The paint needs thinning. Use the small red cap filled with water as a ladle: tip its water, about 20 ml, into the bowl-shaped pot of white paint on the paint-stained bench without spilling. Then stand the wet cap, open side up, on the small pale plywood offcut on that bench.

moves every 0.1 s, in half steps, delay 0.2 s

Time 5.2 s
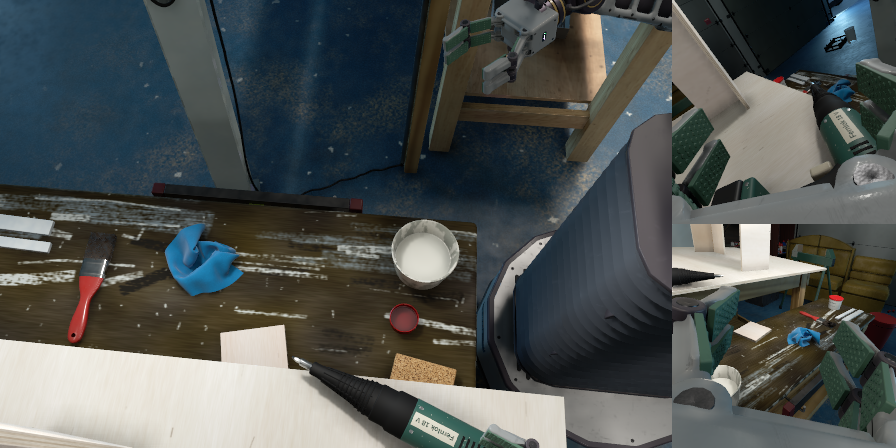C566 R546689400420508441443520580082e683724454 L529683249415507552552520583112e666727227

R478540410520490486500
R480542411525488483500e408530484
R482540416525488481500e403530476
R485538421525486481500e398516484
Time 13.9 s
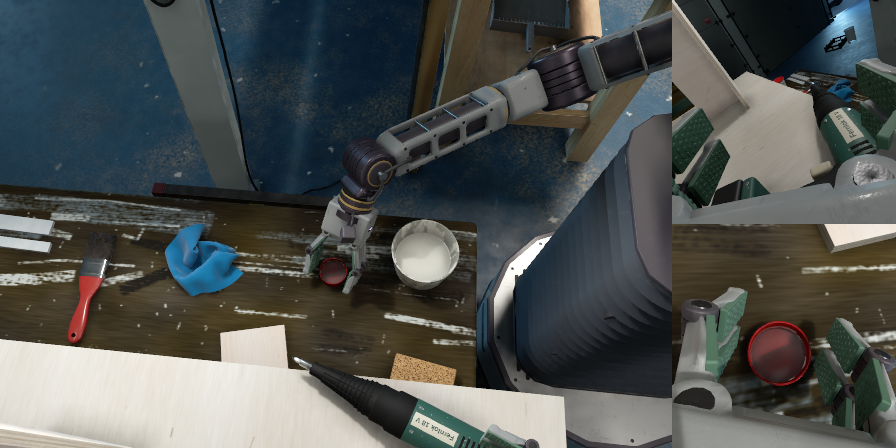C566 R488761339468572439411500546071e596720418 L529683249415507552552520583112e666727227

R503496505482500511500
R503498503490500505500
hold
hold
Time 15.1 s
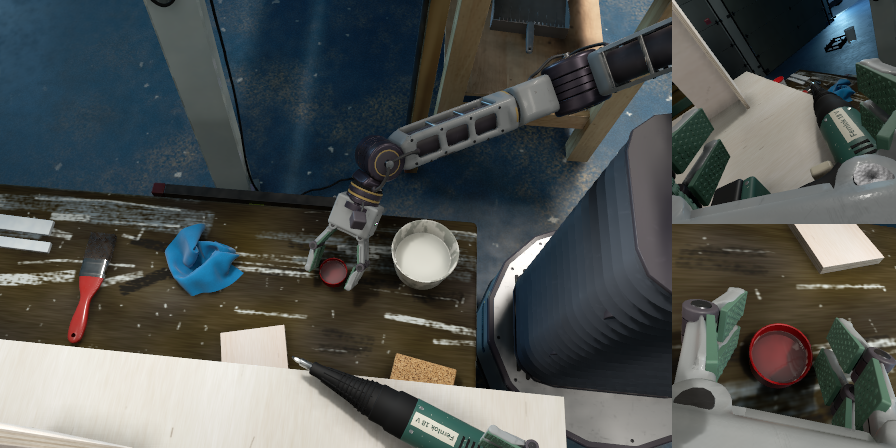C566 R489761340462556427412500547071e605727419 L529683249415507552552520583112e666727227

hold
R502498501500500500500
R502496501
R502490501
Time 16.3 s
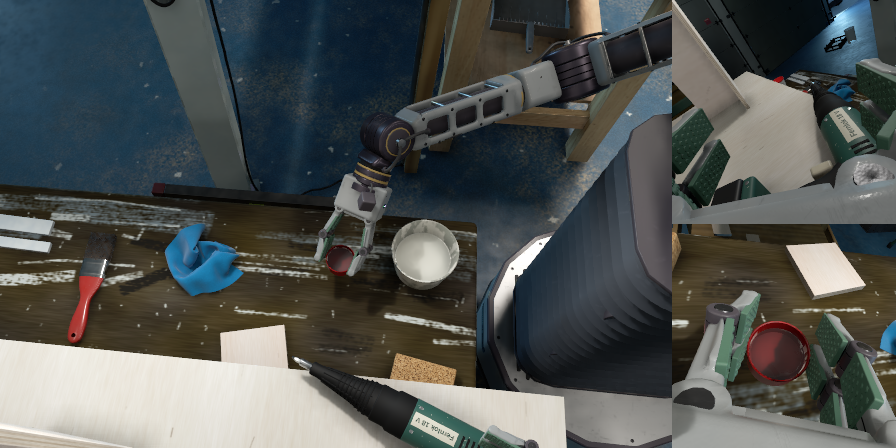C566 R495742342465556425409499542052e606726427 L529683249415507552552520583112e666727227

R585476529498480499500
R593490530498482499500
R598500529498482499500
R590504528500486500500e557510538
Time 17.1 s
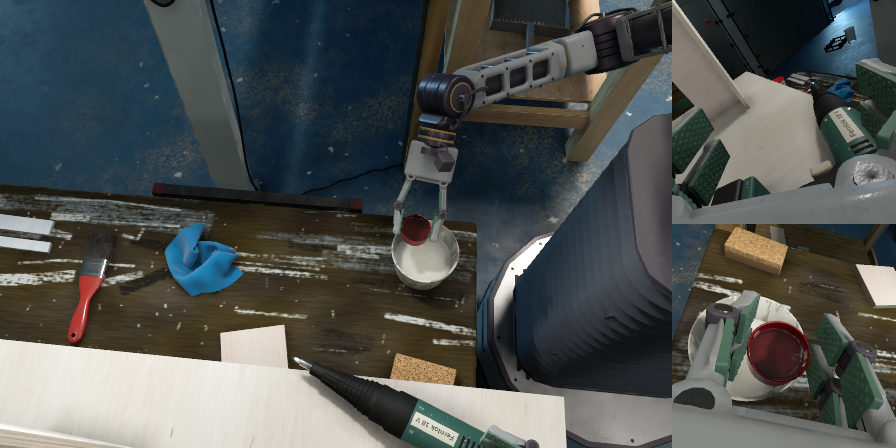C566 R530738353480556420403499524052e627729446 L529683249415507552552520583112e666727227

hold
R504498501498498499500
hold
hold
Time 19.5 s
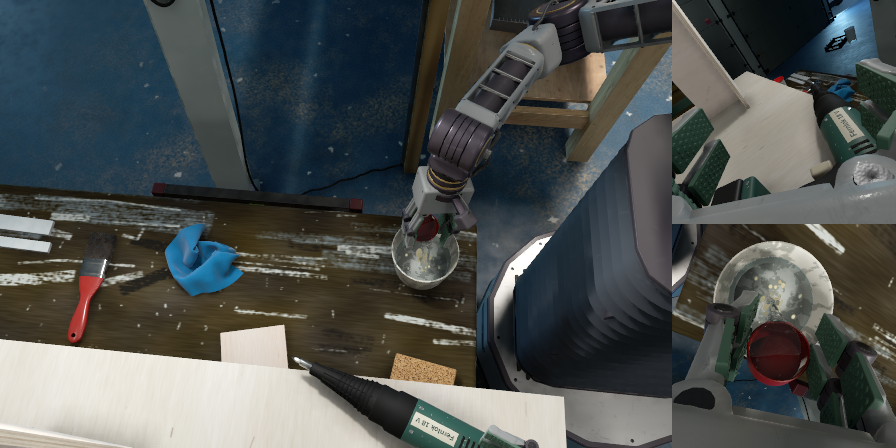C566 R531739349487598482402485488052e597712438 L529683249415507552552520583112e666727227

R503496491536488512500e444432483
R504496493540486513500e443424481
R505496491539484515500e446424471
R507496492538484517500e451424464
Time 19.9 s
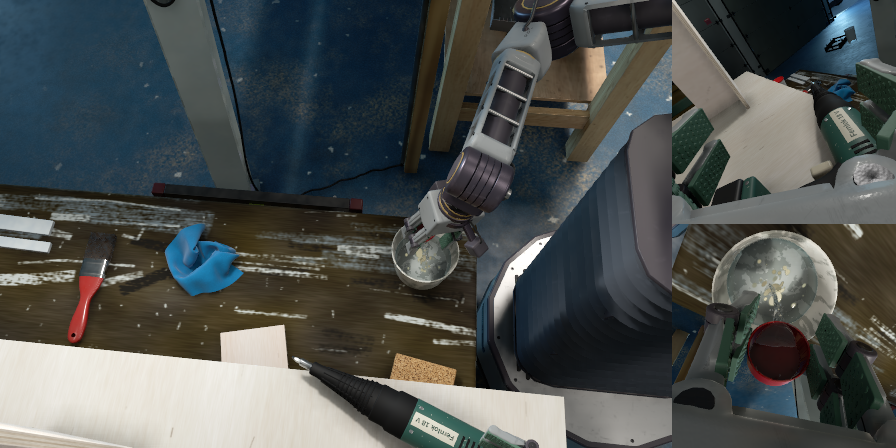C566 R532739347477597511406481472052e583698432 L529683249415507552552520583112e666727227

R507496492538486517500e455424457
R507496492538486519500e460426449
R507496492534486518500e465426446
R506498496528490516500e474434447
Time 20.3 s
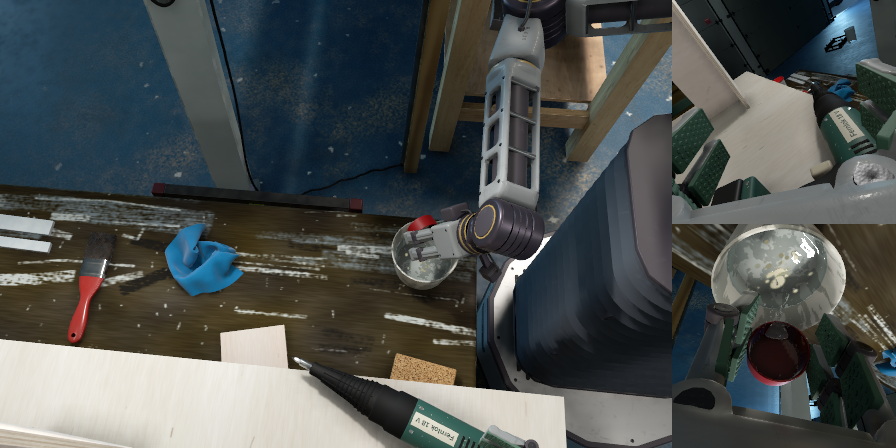C566 R533739345462585535413479456052e574681423 L529683249415507552552520583112e666727227

R505498497521492511500e483454456
R504498499515494507500e491470471
hold
R502496501
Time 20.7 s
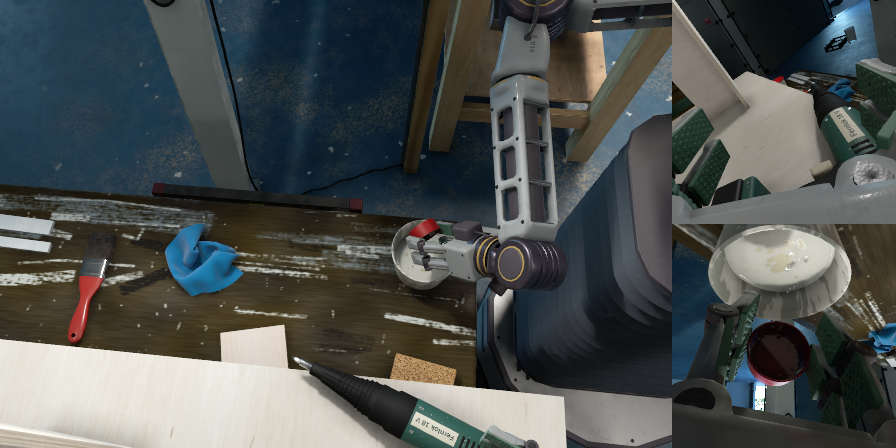C566 R533739344452575546418480447052e570671415 L529683248415507552552520583112e666727227

hold
hold
hold
hold
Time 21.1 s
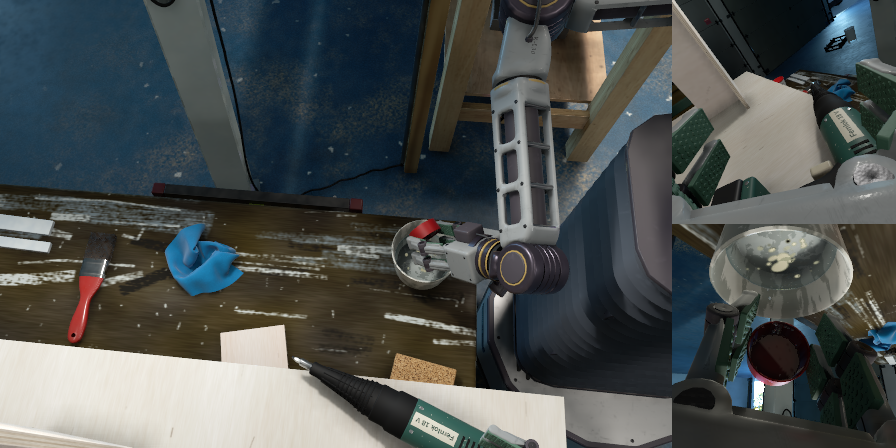C566 R534739344451574547418480446052e569670413 L529683249415507552552520583112e666727227

hold
hold
hold
hold
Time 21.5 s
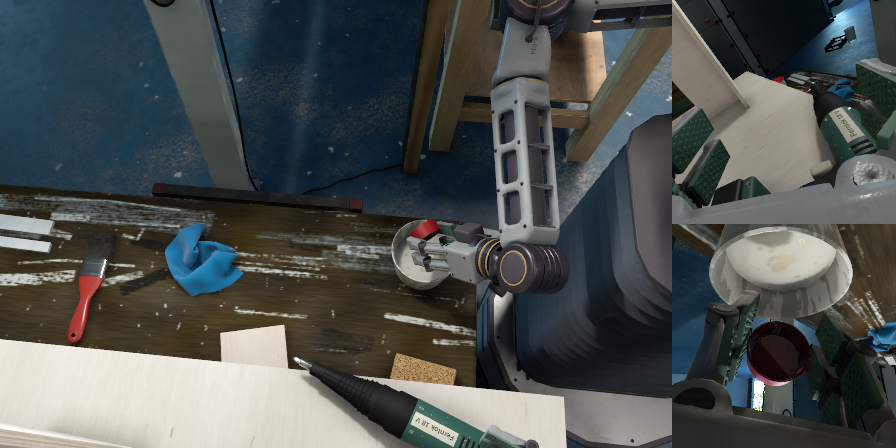C566 R534739344451574547418480446052e569670413 L529683248415507552552520583112e666727227

hold
hold
hold
hold
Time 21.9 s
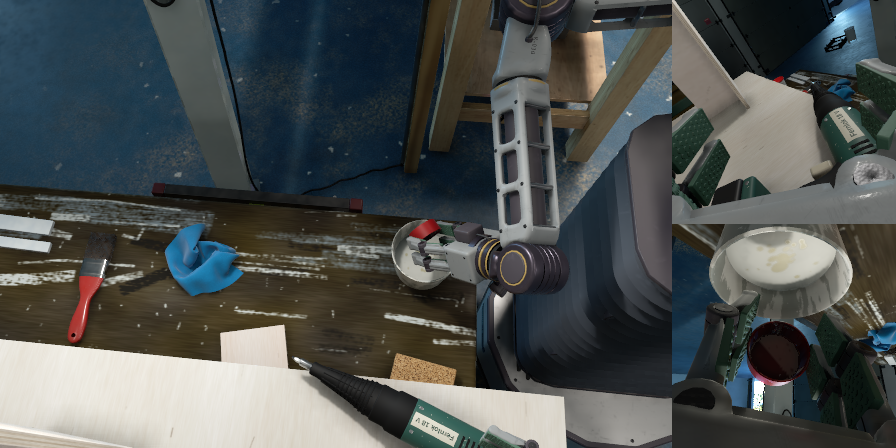C566 R534739344451574547418480446052e569670414 L529683248415507552552520583112e666727227

hold
hold
hold
hold
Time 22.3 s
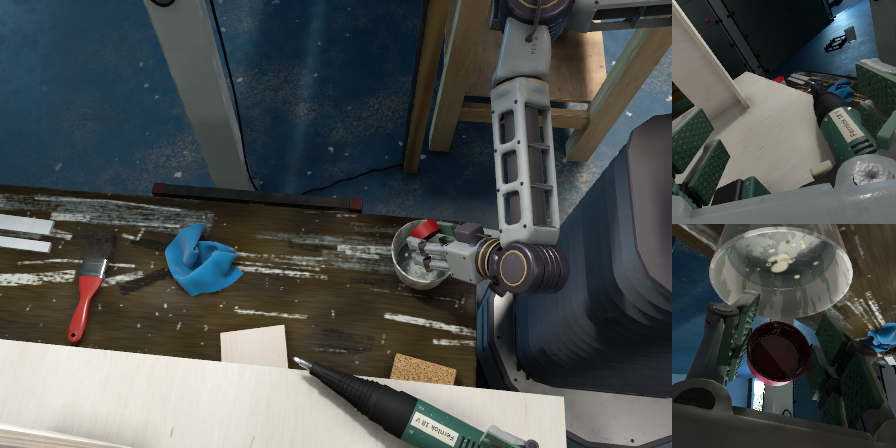C566 R534739344451574547418480446052e569670414 L529683249415507552552520583112e666727227

hold
hold
hold
hold
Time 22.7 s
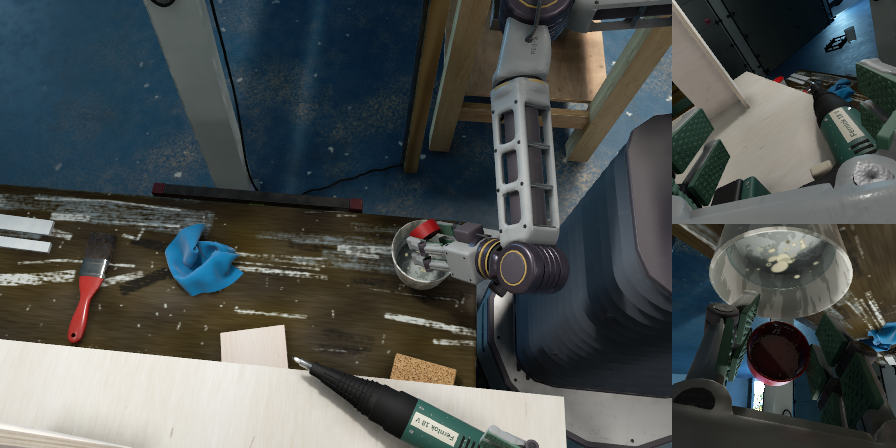C566 R534739344451574547418480446052e569670414 L529683249415507552552520583112e666727227

R501498503496502499500e499494502
R499496504491506495500e498484506
R498496506482512492500e500480519
R497496508473518487500
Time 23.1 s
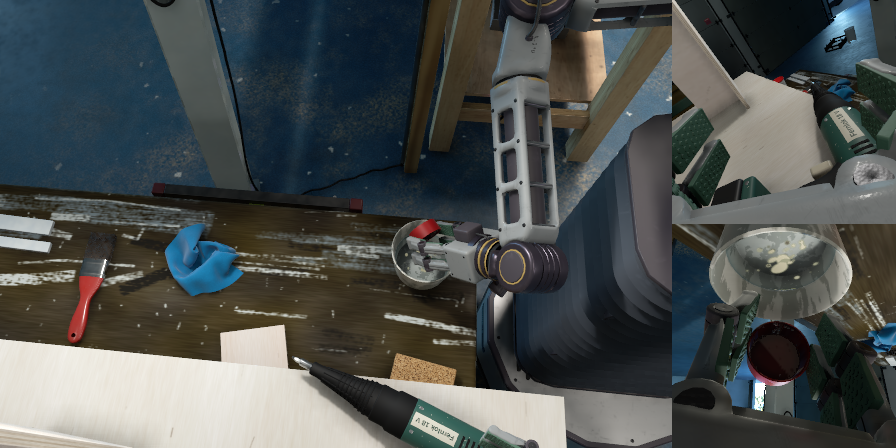C566 R533739344454576546417480449052e569668414 L529683249415507552552520583112e666727227

R497494509463524483500
R498496512458526481500
R498496512455528485500
R498498512456528487500
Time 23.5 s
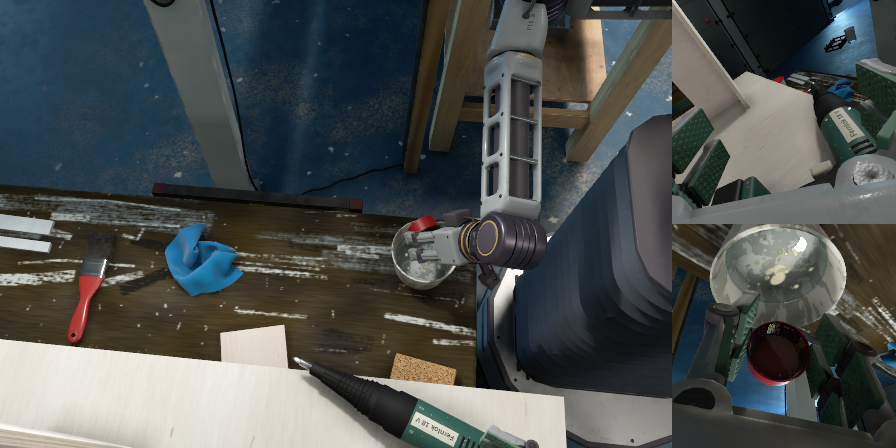C566 R532739345467588533408479466052e570668421 L529683249415507552552520583112e666727227

R498498512455528489500
R497496509454528493500
R488496504453528495500
R478496497453528497500
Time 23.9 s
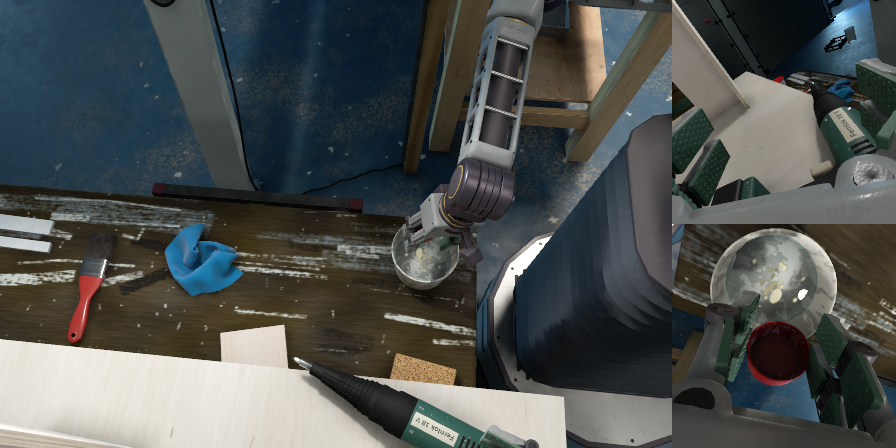C566 R531738348482598503402482497052e578676440 L529683249415507552552520583112e666727227

R465494490452530499500
R455492483453530501500
R445492475454530505500
R439494469455530508500
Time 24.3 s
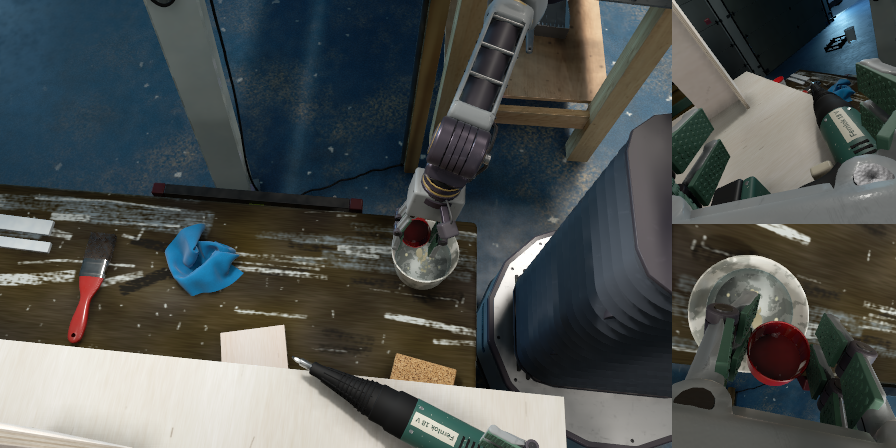C566 R525737346482595476403487521052e584681447 L529683249415507552552520583112e666727227

R429496459454530512500
R423498453455530514500
R415502446458532518500
R408508441462532519500
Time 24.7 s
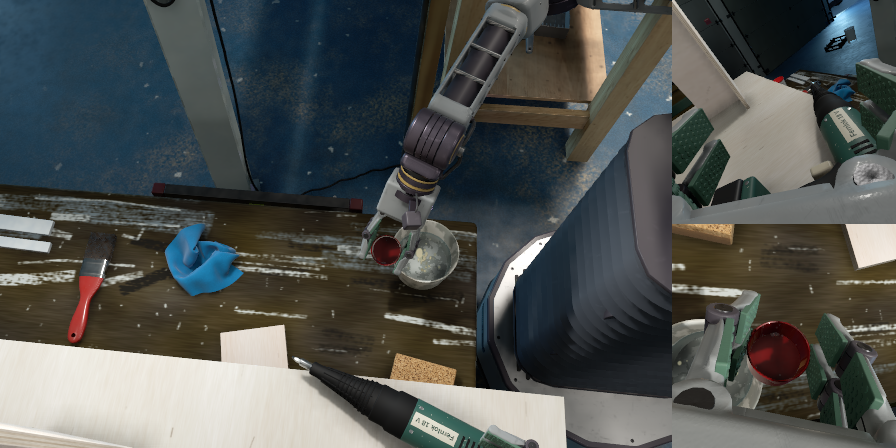C566 R508737337466579449413494549052e588692447 L529683249415507552552520583112e666727227

R405514436466530518500
R405516436473530516500
R412520436484526511500
R417524440491522508500
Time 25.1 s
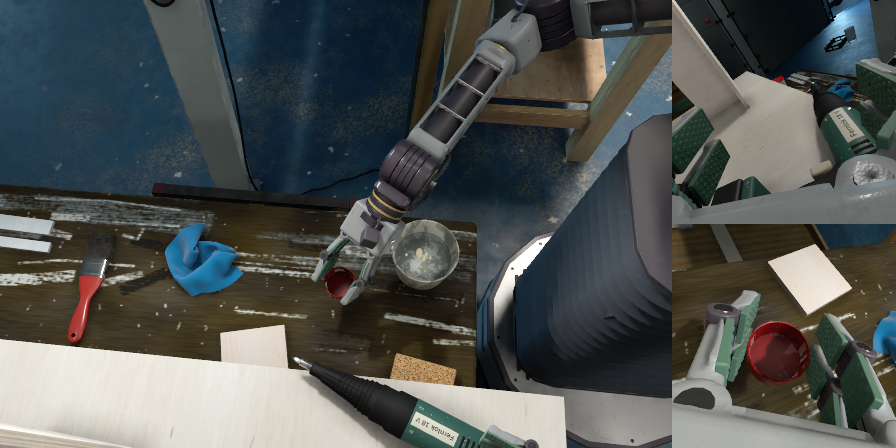C566 R490740325447562442425499566052e587700437 L529683249415507552552520583112e666727227

R427524448496518505500
R436526453499514504500
R448524461501510503500
R457522466501508503500
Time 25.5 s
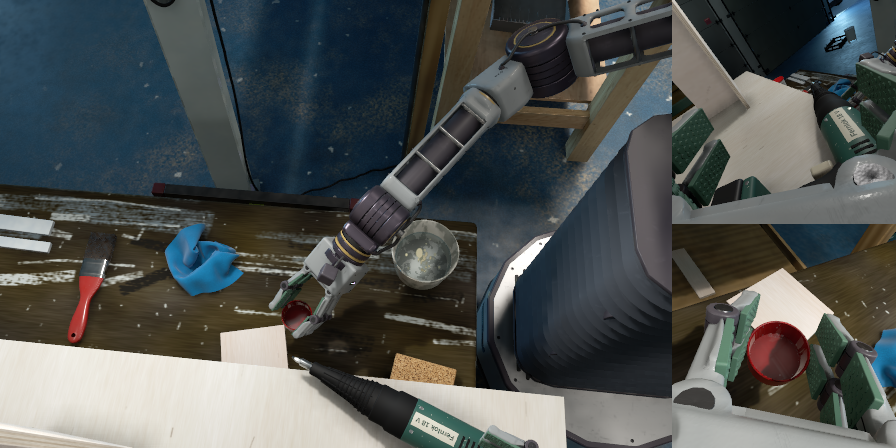C566 R471746313437556446436501577052e582704415 L529683248415507552552520583112e666727227

R463522471
R470522475
R477520482502500501500
R484520486
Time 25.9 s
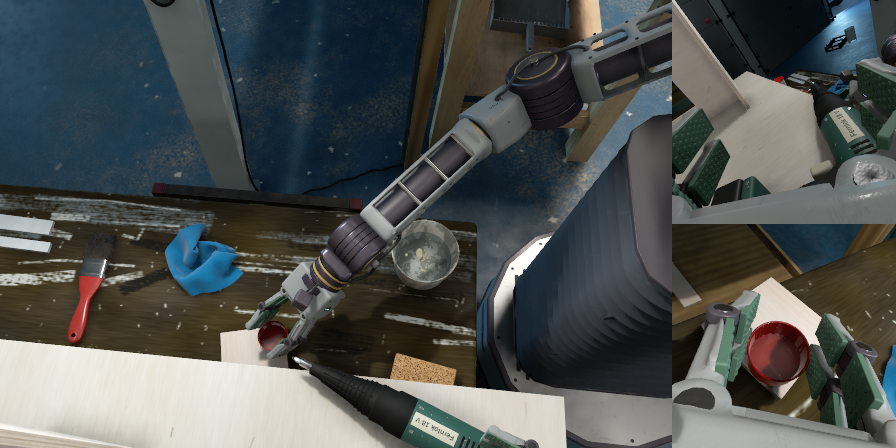C566 R460753306434555449440501580052e579699392 L529683248415507552552520583112e666727227

R494514492
hold
R504496501
hold
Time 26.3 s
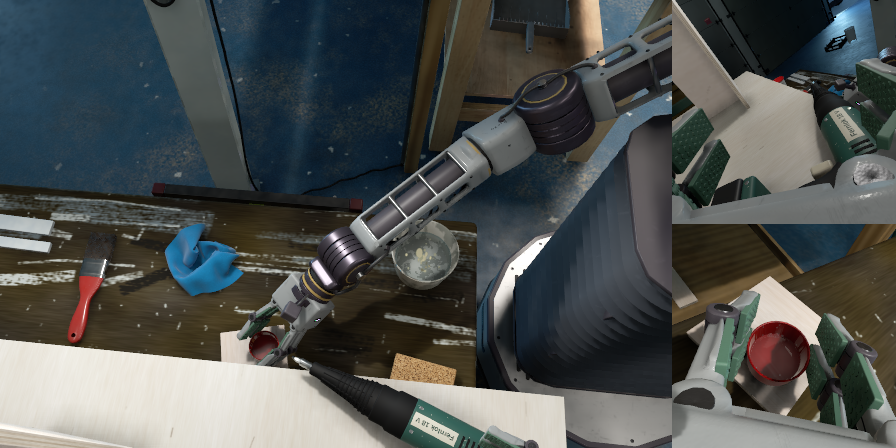C566 R457756304434556450440501580052e579695382 L529683248415507552552520583112e666727227

hold
hold
hold
hold
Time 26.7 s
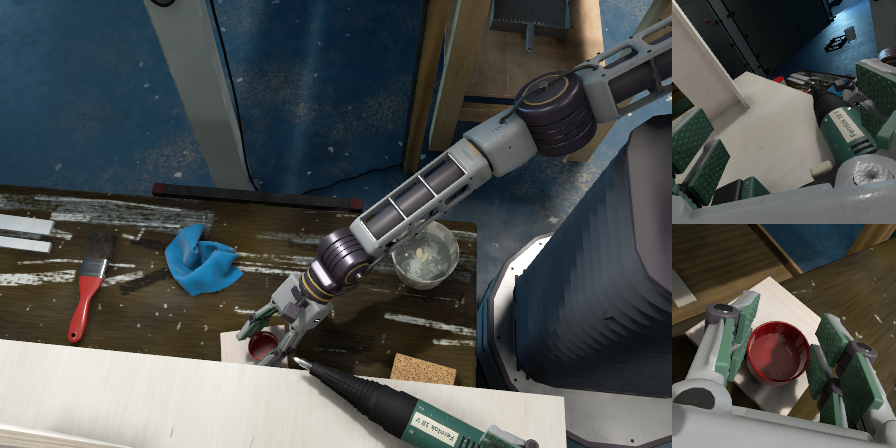C566 R457756304434556450440500580052e580695380 L529683249415507552552520583112e666727227

R508498503
R508502503
R506506502
R506506502
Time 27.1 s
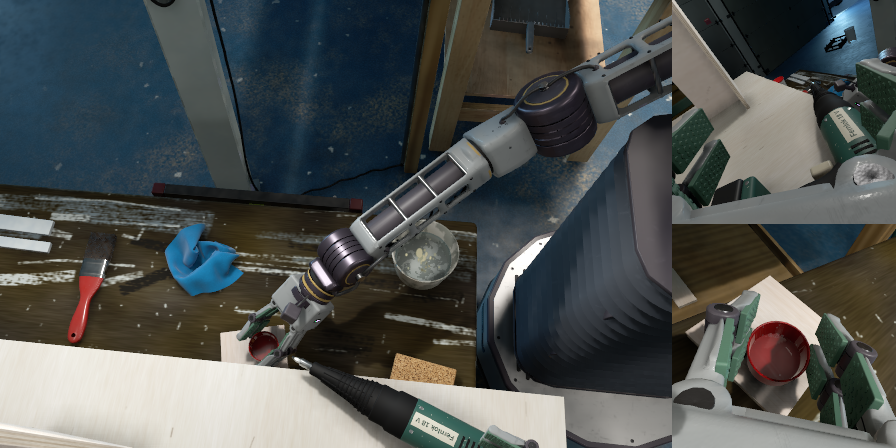C566 R457757304434556450440500580052e580695380 L529683249415507552552520583112e666727227

R506504500
R505504504
R507494504
hold
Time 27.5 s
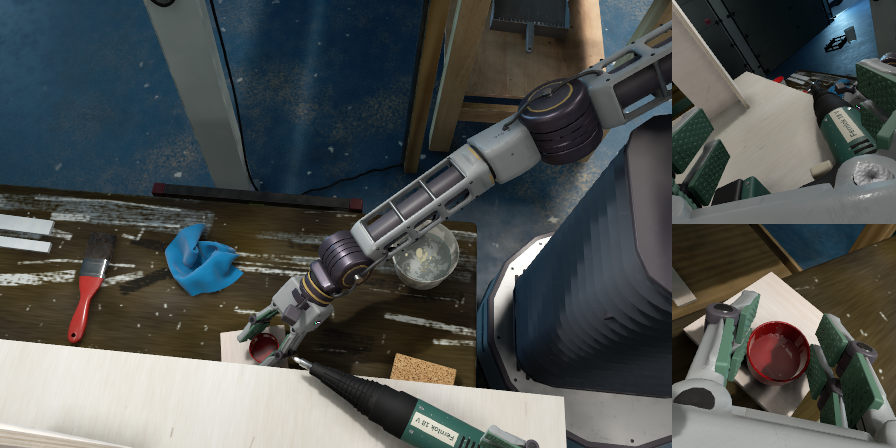C566 R457759303433555450440500580052e581693375 L529683249415507552552520583112e666727227

hold
hold
hold
hold
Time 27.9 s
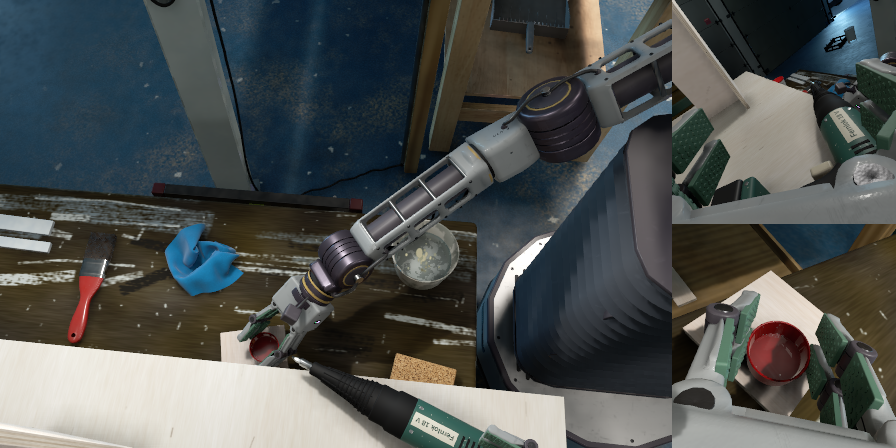C566 R457759304434556450440500580052e580694377 L529683249415507552552520583112e666727227

R505494504500500500540
R505494504500500500540
R506494502500500500538
hold
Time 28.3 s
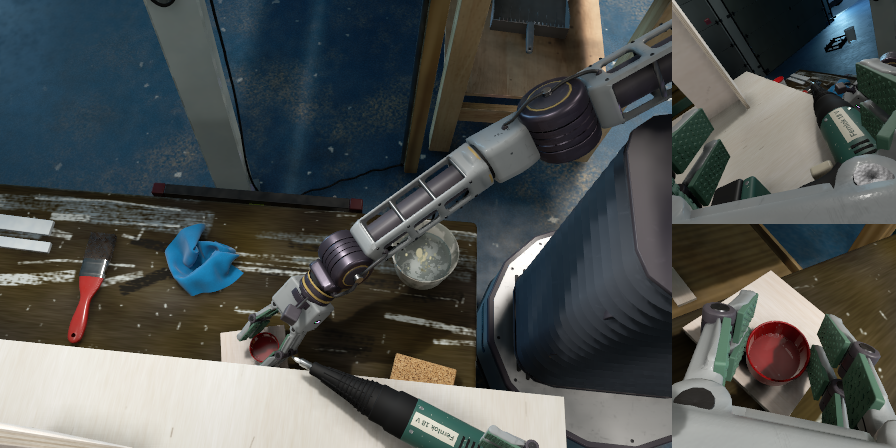C566 R457759304434556450440500580061e580694377 L529683249415507552552520583112e666727227

hold
hold
R504486506499500502500
R508480509
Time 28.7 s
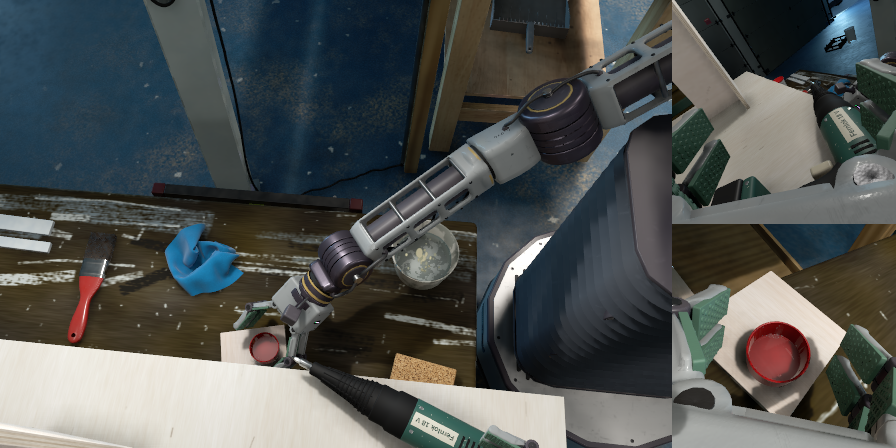C566 R457759304434556450440500580093e580693376 L529683249415507552552520583112e666727227

R517482512e486508561
R523484514e486502565
R526480517
R528470518
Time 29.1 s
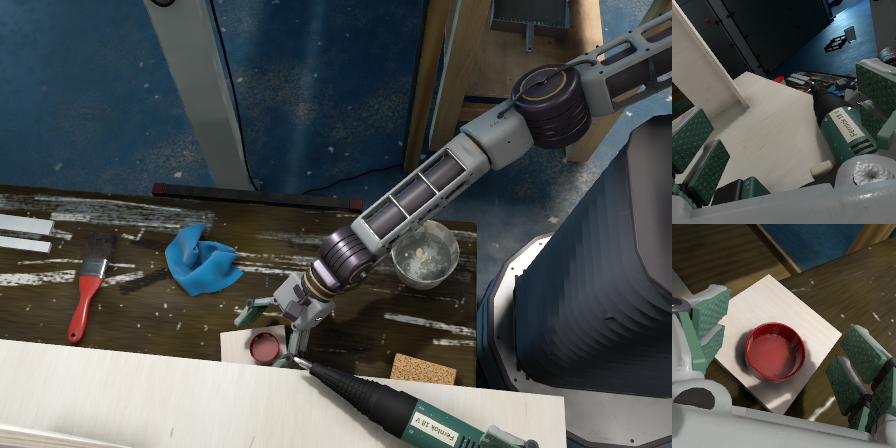C566 R459756305433555450440500580093e578695388 L529683249415507552552520583112e666727227

R531462521
R534452524
R537440527
R539428528
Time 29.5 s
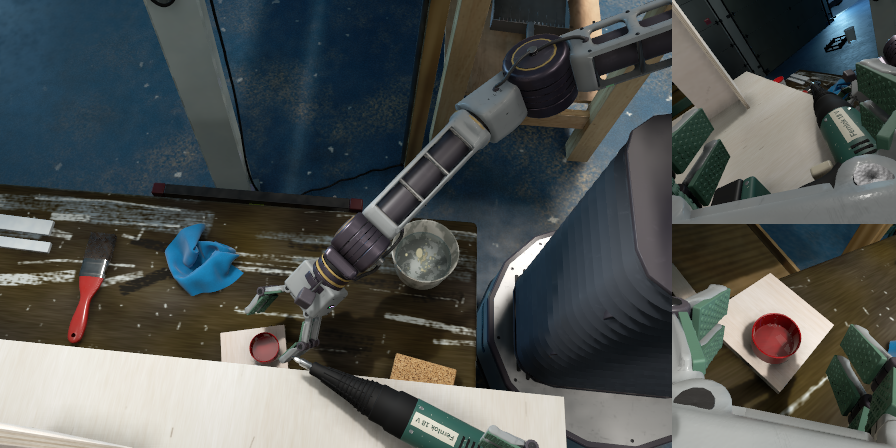C566 R465749310433555450440500580093e577697405 L529683249415507552552520583112e667727227

R539424528
R536426525
R529438520
R518456515
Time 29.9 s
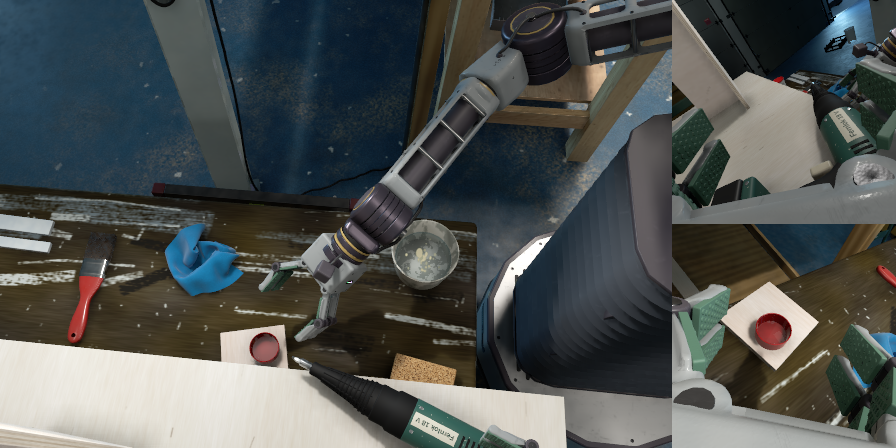C566 R473736315433555450440500580093e578696417 L529683249415507552552520583112e666727227

R510474508e496486511
R505488504
hold
hold
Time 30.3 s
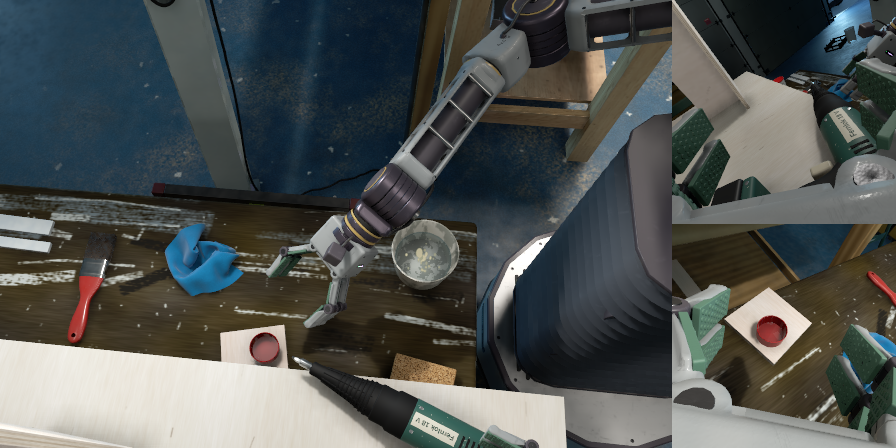C566 R476728318434556450440500580093e579693424 L529683249415507552552520583112e666727227

hold
hold
hold
hold
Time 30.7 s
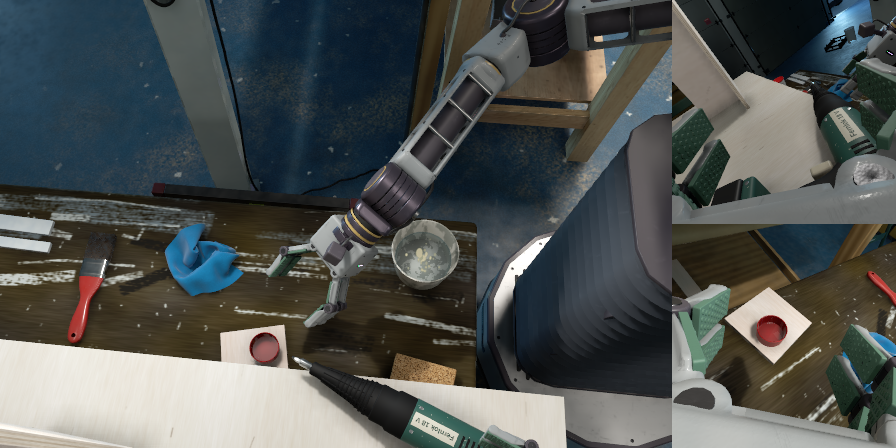C566 R476728318434556450440500580093e579693424 L529683249415507552552520583112e666727227

R501496503
hold
hold
hold
